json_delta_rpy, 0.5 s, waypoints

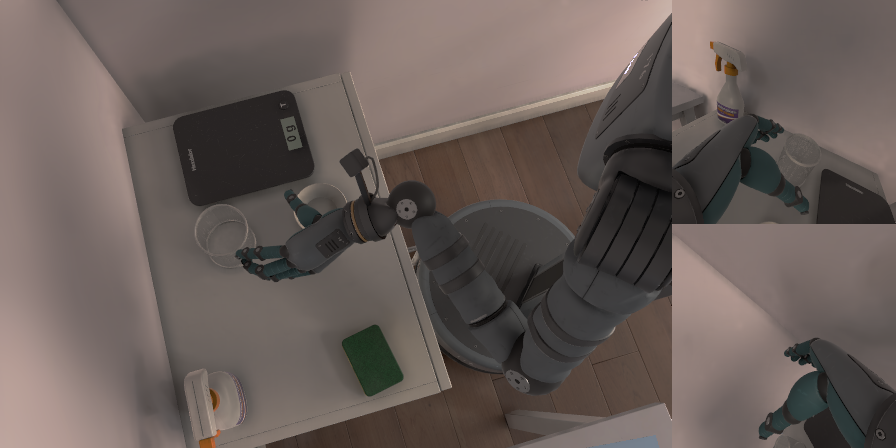R 537 14 365, 10 99 -8, 99 -10 -4, 96, tips 15 -12 123, 21 106 124, 4 106 125, -13 107 122, -28 104 102. L 441 292 130, 80 -2 -60, -8 -99 -7, 96, tips 15 11 123, 21 -104 125, 4 -104 125, -12 -105 122, -28 -103 103. Camera 231 445 985, 14 -23 -96, -87 -49 -1

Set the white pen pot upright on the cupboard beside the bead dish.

{"right": {"position": {"x": -0.1, "y": 0.2, "z": 0.2}, "rotation": {"roll": 0.0, "pitch": -0.1, "yaw": 0.0}}, "left": {"position": {"x": 22.6, "y": 34.7, "z": 4.2}, "rotation": {"roll": -1.4, "pitch": 0.0, "yaw": 2.4}, "thumb": {"thumb_x": -0.1, "thumb_y": 0.2, "thumb_z": 0.9}, "index": {"index_x": -0.1, "index_y": 0.3, "index_z": 0.2}, "middle": {"middle_x": 0.0, "middle_y": -0.4, "middle_z": -0.3}, "ring": {"ring_x": 0.0, "ring_y": -0.2, "ring_z": 0.0}, "little": {"little_x": 0.0, "little_y": -0.8, "little_z": -0.1}}}
